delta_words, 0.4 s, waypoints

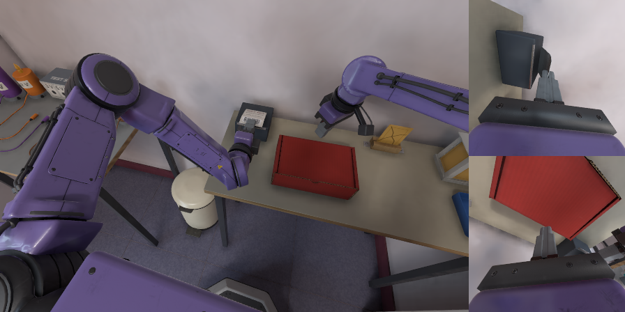R 256 476 437, -8 98 15, -86 1 -52, 0. L 53 508 499, 26 11 96, 3 -99 10, 0. Base. Camera 618, 0 81 59, 100 0 0

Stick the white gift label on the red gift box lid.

R right 0 L right 107 up 22 near 90 tipnear 1 ccw 1 B500500500
